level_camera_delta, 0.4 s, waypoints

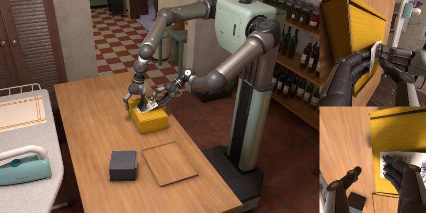R -134 888 1366, -18 98 -8, 91 20 37, 53, tips 0 -36 145, 23 34 146, 0 35 146, -23 35 147. L -21 882 1412, -78 53 -32, -49 -85 -20, 20, tips 0 26 145, 23 -15 146, 0 -12 145, -23 -16 147. Base. Camera 998, 0 54 84, 100 0 0

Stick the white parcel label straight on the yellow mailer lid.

R500509501499500501503t500500500i500506502m500503500r500499500 L504501502500500500499t500501500i500496501m500501499r500499500 B500500500
